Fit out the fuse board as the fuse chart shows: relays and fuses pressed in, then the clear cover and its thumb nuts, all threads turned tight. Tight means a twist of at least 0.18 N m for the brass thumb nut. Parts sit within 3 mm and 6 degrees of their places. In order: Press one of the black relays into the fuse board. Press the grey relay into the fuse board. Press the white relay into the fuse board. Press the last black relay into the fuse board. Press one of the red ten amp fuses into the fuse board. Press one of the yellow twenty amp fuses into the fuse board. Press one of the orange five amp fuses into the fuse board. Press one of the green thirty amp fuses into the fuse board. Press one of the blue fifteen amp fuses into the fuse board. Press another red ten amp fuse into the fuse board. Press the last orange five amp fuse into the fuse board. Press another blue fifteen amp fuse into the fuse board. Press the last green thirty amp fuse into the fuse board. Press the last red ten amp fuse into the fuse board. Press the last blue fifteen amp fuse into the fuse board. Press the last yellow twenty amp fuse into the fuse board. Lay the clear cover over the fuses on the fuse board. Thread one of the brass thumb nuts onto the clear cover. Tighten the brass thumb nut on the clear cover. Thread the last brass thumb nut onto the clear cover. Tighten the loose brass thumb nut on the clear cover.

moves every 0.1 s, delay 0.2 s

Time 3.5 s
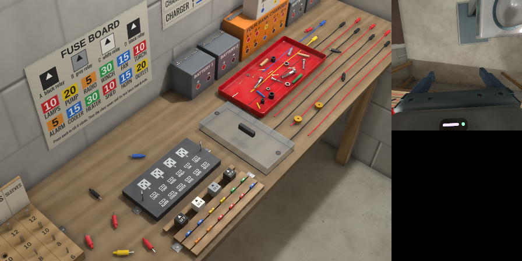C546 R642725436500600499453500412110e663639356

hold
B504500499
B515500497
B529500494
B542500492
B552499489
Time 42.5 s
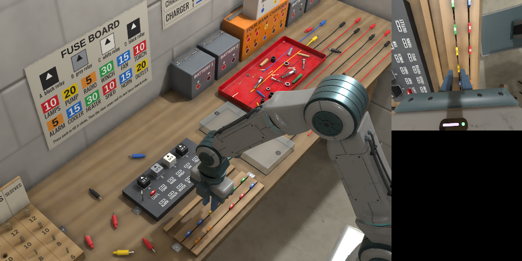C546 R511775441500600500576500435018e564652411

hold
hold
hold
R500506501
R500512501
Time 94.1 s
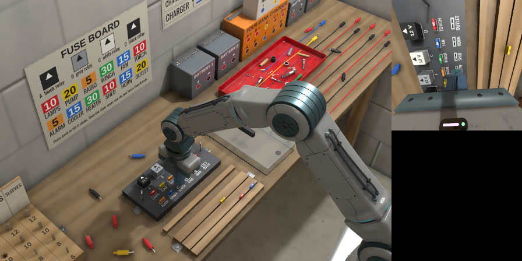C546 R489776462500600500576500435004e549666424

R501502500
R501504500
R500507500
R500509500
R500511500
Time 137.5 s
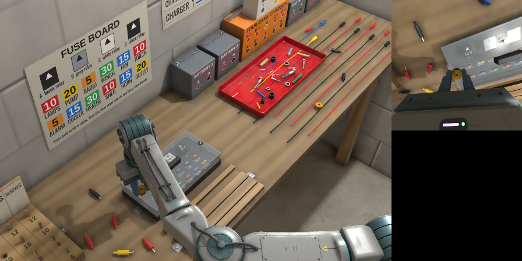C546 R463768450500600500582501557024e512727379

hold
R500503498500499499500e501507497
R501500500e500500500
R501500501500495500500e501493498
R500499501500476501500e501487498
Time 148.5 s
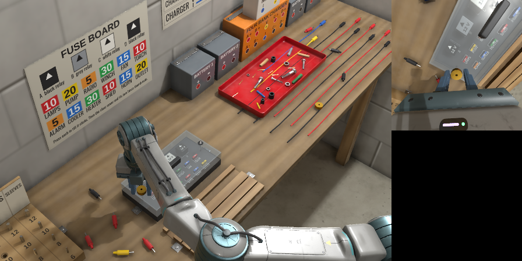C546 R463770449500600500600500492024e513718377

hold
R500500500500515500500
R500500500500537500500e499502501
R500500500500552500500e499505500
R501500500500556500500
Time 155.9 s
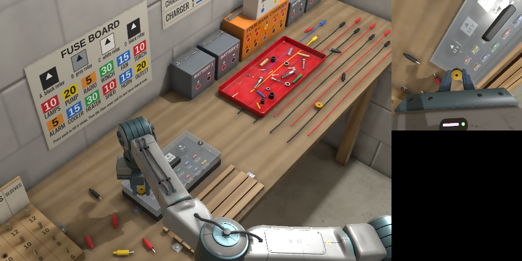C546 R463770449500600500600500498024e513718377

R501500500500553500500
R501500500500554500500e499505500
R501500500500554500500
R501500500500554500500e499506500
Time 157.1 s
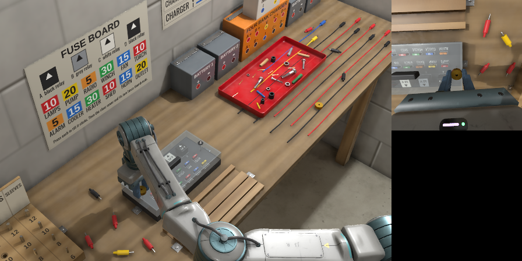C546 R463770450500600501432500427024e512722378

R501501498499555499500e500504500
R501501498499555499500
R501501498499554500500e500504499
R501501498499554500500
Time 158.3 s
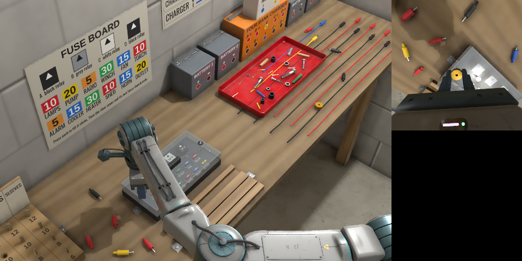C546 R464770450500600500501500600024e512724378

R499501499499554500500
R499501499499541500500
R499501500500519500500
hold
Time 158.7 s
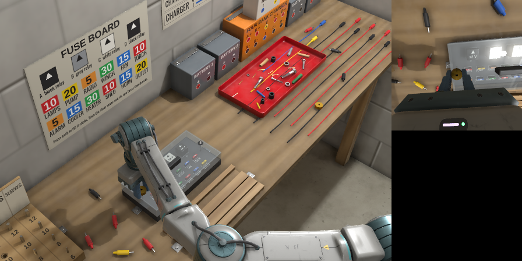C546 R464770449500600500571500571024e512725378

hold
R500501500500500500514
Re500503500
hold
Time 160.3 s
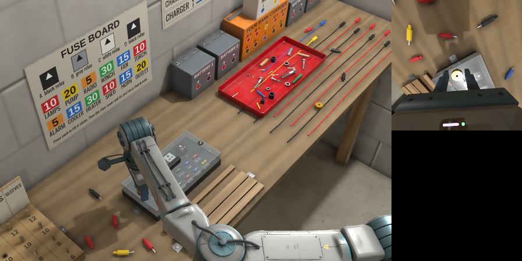C546 R464770449500600500449500586038e512724378

R500500500500446500500e500499500
R500499500500446500500
R500500500500447500500e500499500
R500500500500447500500
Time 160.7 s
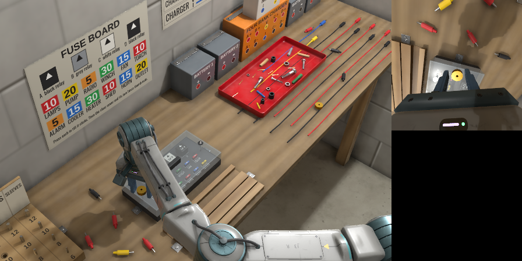C546 R464770449500600500403500525038e512723377

R500500500500447500500e500500500
R500499500500452500500
R501500500500470500500
R500500500
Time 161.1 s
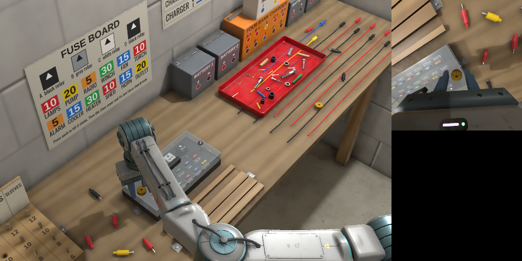C546 R464770449500600500413500450038e512723377

hold
hold
R500500500500500500462
hold
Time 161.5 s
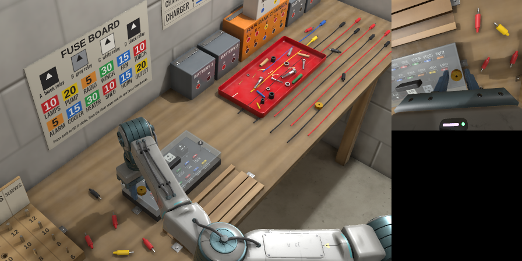C546 R463770449500600500424500436038e512722377

hold
hold
R500500500500505500500
R500500500500524500500e499505501
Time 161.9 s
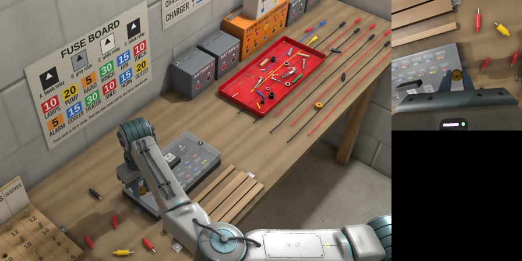C546 R464770449500600500424500435024e512722377

R500500500500543500500
R500500500500552500500e500502500
R500500500500553500500
R500500500500553500500e500502500
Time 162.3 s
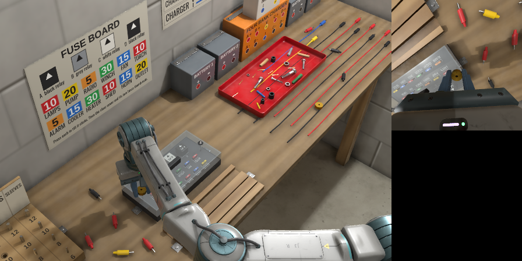C546 R464770449500600500404500473024e512723377

R501500500500554500500e499504501
R501500500500554500500
R501500500500553500500e499503501
R501500500500553500500
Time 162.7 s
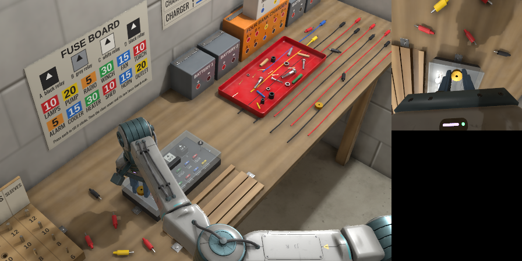C546 R463770449500600500413500549024e512724377

R501500500500554500500e500501500
R501500499499554500500e500501501
R501500499499549500500
R501500499500530500500
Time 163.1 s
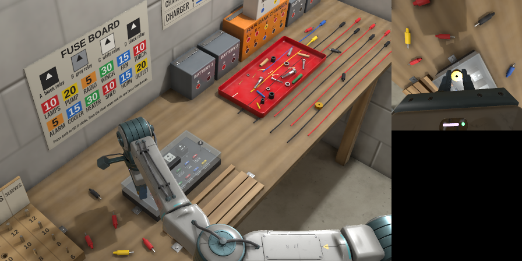C546 R463770450500600500473500596024e512724378

hold
R501500499500503499500
hold
hold
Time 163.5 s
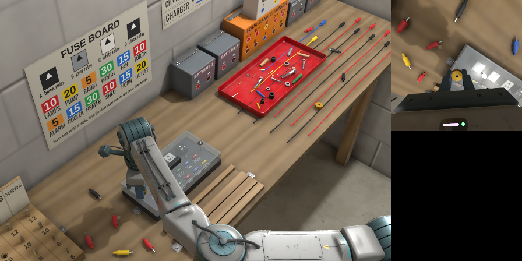C546 R463770450500600500507500600024e512724378

R501500499499501500518
hold
hold
hold
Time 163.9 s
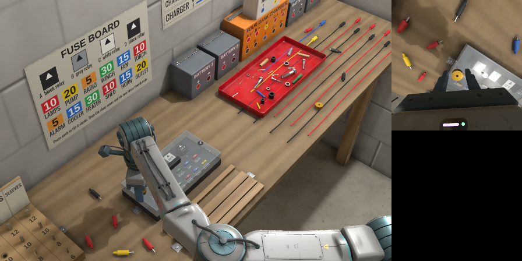C546 R463770449500600499508501600042e512724378

R501497501e500502500
R502486502e501492501
R507477505500498500500e503477502
R523481516500489500500e503479503
R540492528500480500500e501489507
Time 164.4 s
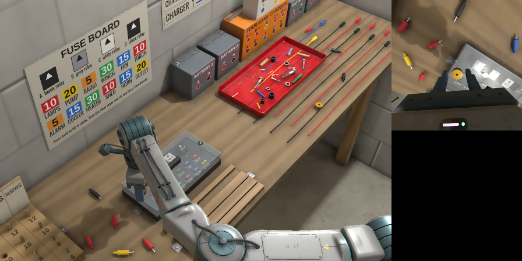C546 R464768450500600500509500600042e512723378

R547499534500476500500e500496510
R548500534500475500500e500495514
R548500533500475500500e500495517
R548500534500475500500e501494519
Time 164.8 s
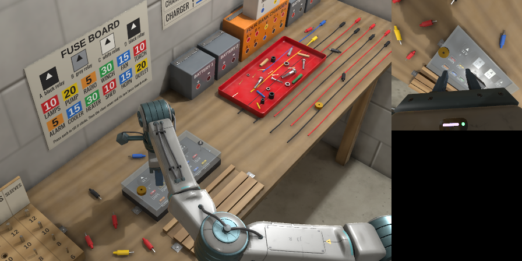C546 R475763458500600500489500599042e513717381

R548500534501475500500e501495522
R547500533501475500500e502493525
R547500533500475499500e504491528
R548500534500475499500e505492531
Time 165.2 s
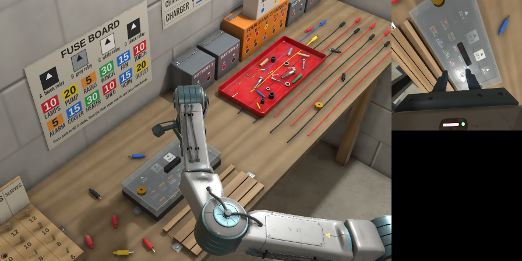C546 R498763474499600500450500587042e513714389

R548499534500475500500e506493533
R548499533500475500500e508493535
R548500533500475500500e510493536
R547500534500475500500e512494538
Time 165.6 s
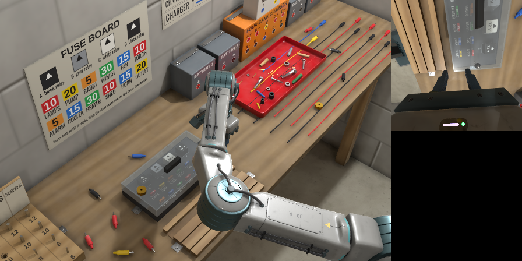C546 R518763489500600500422500563042e515710402

R547500534501476500500e514493538
R548500534501476499500e517493539
R548500533500475499500e520493540
R548499533500475500500e522494540
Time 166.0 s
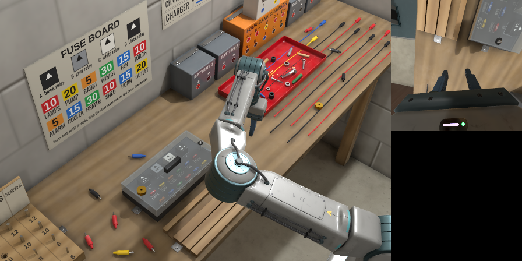C546 R535763502500600499406500535042e520707418

R548499534501475500500e524496540
R547500534501475500500e527496540
R547501533500475500500e530497539
R548501533500476500500e533498538
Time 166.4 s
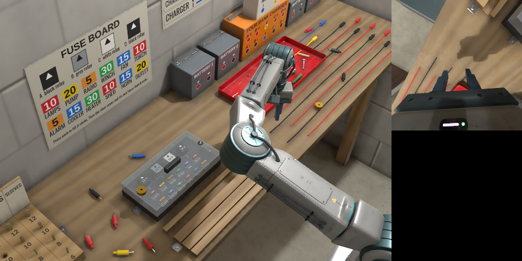C546 R558763518500600500400500495042e529705436

R548502533501476500500e536500538
R547503533501475500500e538501536
R547506533501475500500e540505535
R547509533501476500500e543508535
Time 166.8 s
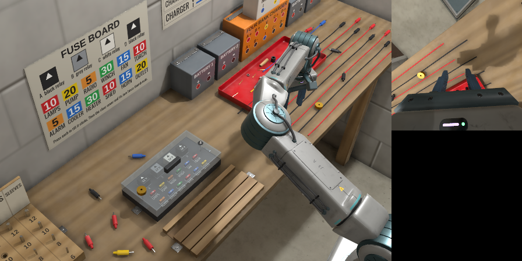C546 R578764533500600500409500460042e543704453

R545516532500476500500e544513532
R540521528501475500500e540515527
R526526518501475500500e525516517
R511526508501478500500
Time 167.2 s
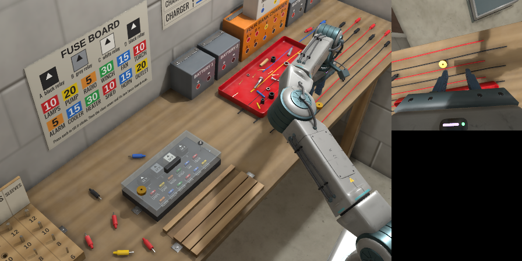C546 R598768547500600500429500429042e561707468

R502518502501487500500
R500509501
R500502500500499500500
hold
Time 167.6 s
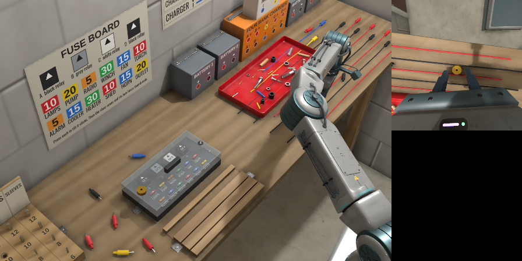C546 R605778552500600500453500412042e568713473

R500500500
hold
R500502500
R500509499
R499515499
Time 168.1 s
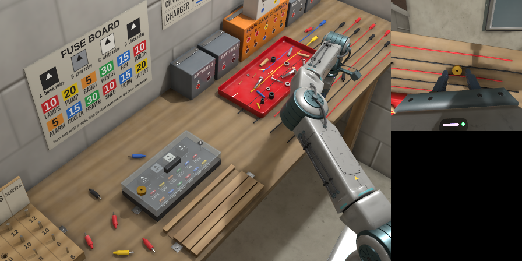C546 R605778552500600500454500411042e568713473

R499514500
R499510500
hold
R500501500
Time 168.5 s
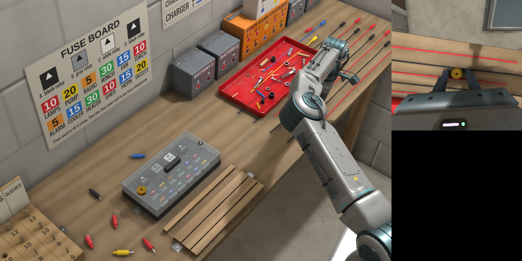C546 R605783552500600500454500411042e568715473

hold
hold
R500500500500500500460
R500500500500500500460
R500500500500500500470
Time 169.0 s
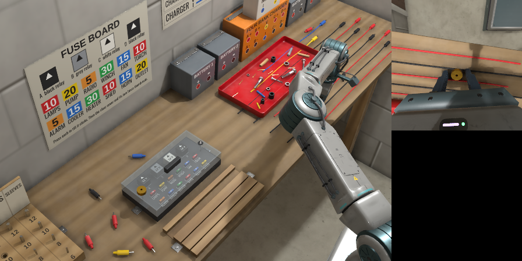C546 R605784552500600500454500411042e568716473

hold
R500497500
R499487500
R496475498500497500500e497489496
R486466492500484500500e488482490
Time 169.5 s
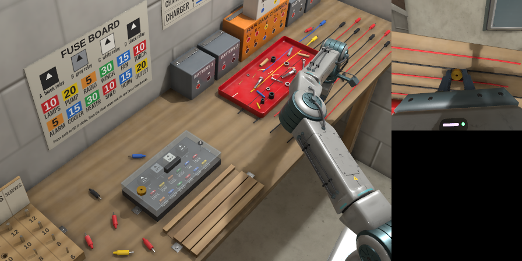C546 R605784552500600500454500411025e568715473

R475465486500470500500e479476482
R464470481500463499500e472475477
R458479477500463499500e468478473
R454486476500463500500e468480471
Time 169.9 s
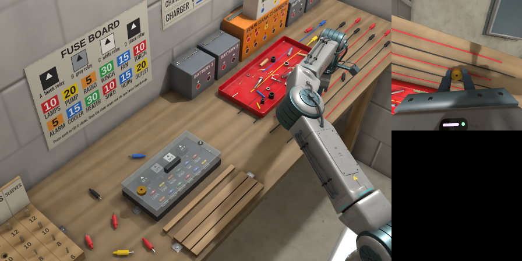C546 R599772549500600500475500403025e564708469

R454490475499463500500e470482470
R453493475499462500500e473484470
R452496475500462500500e475485469
R452497475500463500500e477486468
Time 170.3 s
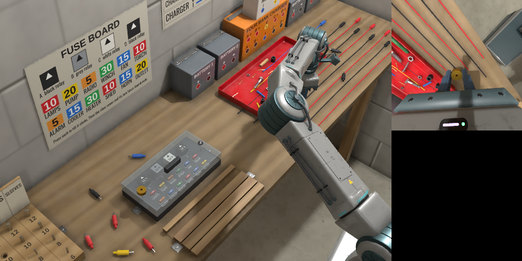C546 R581765539500600500530500405025e550699457

R453498474500463500500e479487469
R453499475500463500500e482487470
R453500475500464500500e489482472
R458501477499467500500e508465479
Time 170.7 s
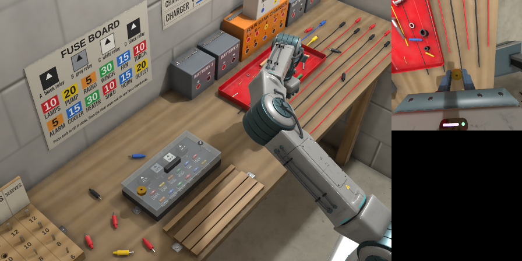C546 R561763528500600500576500435025e540693443

R462500479499469500500e528452488
R461498479500469501500e540451495
R456498477500467501500e542460501
R454499476501465500500e540471507
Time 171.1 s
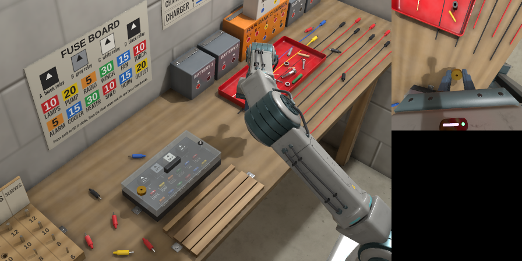C546 R543764517500600499598499479025e543680434

R454499477500464500500e536483513
R454500476500464501500e531493518
R455501476500465501500e527500523
R459502478500467501500e525508528
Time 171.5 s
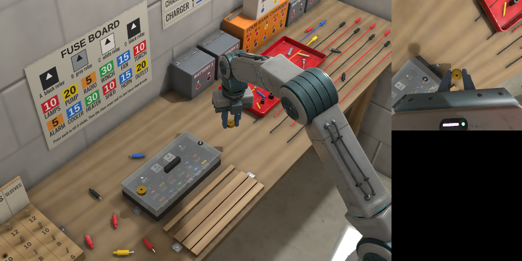C546 R524764507501600500596499530025e559667437

R468503483499469501500e527515534
R477504487499470500500e529522539
R486503493500479501500e524521532
R493503497500491501500e514514518
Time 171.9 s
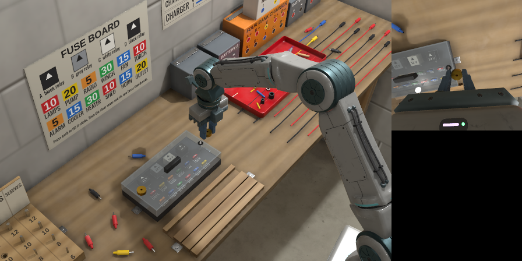C546 R508765498501600500570500571025e570670448

R497503498e505507508
R498502498500499500500
R500501500
hold
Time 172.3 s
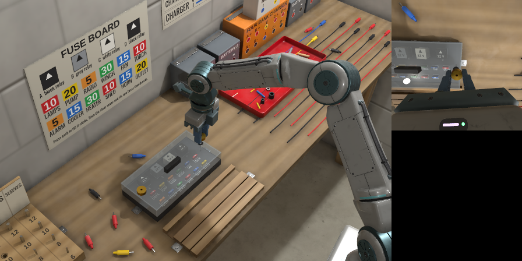C546 R504767496500600500555500583025e577676458

hold
R500501499
R499502499
R499504499
R500506500
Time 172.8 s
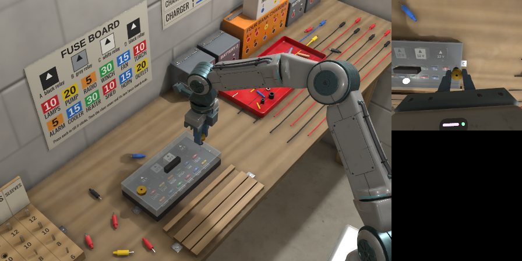C546 R504767496500600500555500584025e577676458

R500507500
R500507500
R500505500
hold
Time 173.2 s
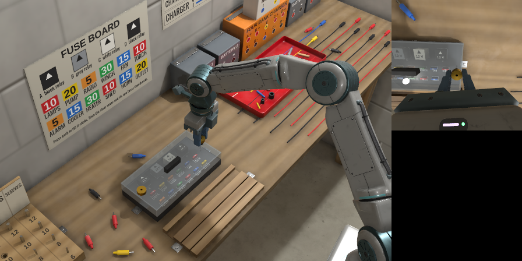C546 R504769496500600500555500584025e576677458

hold
R500503500500523500500
R500503500500546500500
R500503500500556500500
